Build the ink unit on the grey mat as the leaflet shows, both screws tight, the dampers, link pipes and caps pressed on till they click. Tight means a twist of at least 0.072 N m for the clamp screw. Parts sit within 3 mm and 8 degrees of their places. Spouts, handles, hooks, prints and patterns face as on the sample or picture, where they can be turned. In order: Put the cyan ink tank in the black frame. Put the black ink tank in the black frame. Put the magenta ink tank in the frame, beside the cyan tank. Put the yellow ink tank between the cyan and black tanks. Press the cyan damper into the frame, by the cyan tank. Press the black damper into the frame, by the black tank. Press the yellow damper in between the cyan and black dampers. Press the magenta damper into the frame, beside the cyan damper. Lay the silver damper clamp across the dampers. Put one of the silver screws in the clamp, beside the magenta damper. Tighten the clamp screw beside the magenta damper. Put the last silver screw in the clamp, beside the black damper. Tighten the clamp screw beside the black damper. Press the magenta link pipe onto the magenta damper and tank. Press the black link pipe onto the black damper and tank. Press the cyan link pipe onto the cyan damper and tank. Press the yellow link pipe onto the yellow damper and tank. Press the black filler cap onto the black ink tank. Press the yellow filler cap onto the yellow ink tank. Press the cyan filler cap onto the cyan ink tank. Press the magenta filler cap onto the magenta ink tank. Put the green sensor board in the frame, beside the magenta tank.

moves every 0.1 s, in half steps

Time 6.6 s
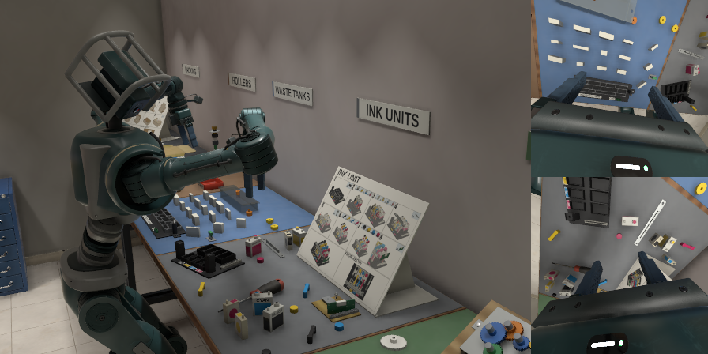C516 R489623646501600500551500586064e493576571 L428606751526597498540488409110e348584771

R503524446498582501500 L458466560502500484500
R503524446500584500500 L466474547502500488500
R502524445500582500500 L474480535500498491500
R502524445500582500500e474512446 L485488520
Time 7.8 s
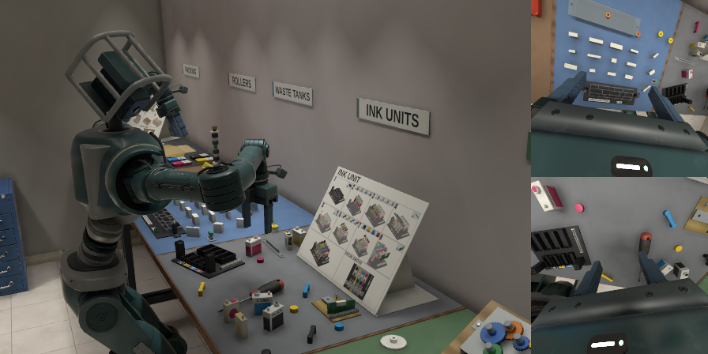C516 R491638611499600500571500429064e474587538 L420599762536593499538483409110e346600771

R503524446500582500500
R503524446498582501500
R503524446498582501500
R503522446498582501500
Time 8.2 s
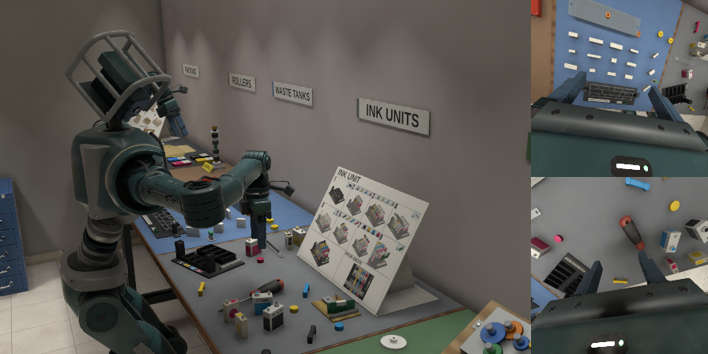C516 R492644599499600500518500402064e464593529 L420599762536593498538483409110e346600771

R503522446498582501500
R503524446499582498500
R505524446499582498500
R505522446498582501500
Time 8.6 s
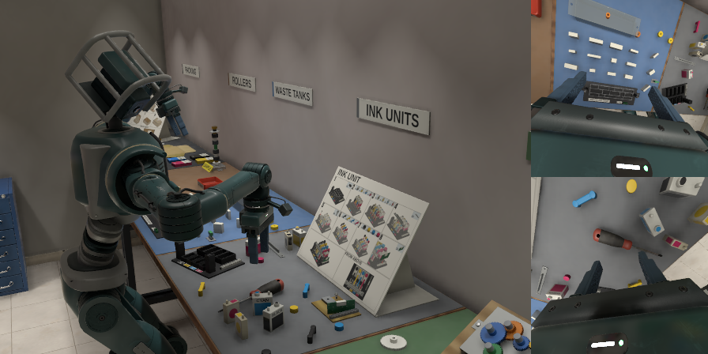C516 R492649588500600501458501409064e453597523 L420599762536593499538483409110e346600771

R503522446498582501500e453518483
R503524446500582500500e449522483
R503524446500580500500e452520486
R504522448498578501500
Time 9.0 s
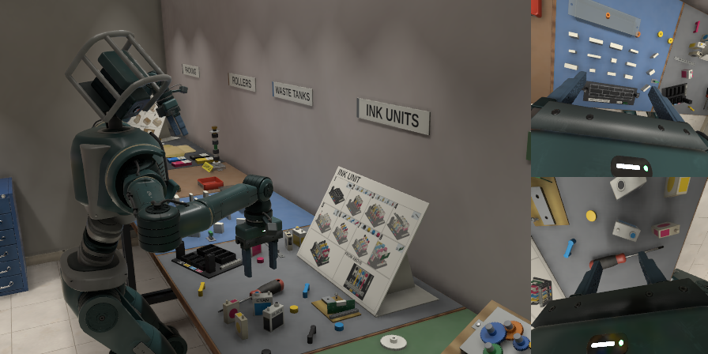C516 R493654576500600501414500449064e443601520 L420599762536593499538484409110e346600771

R503522451498574501500
R503516462500560500500
R501512473500542500500
R500506485500522500500
